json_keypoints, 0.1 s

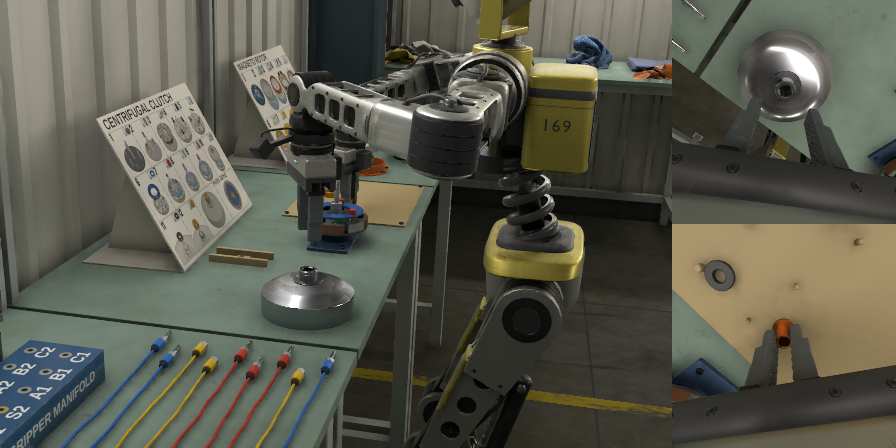R 356 -192 26, 0 0 -100, -34 -94 0, 14. L 283 340 136, 1 0 -100, 54 -84 0, 46. Base. Camera -89 1574 560, 25 -92 -31, -96 -27 3
{"right": {"points": [355.6, -192.5, 145.9, 361.7, -176.1, 26.0, 350.1, -208.4, 25.9]}, "left": {"points": [282.5, 339.6, 256.1, 301.0, 312.2, 136.1, 265.3, 367.7, 136.1]}, "base": [0.0, 0.0, 0.000]}

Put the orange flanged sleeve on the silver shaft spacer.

{"right": {"points": [355.6, -192.5, 149.5, 359.3, -182.8, 29.5, 352.5, -201.7, 29.5]}}
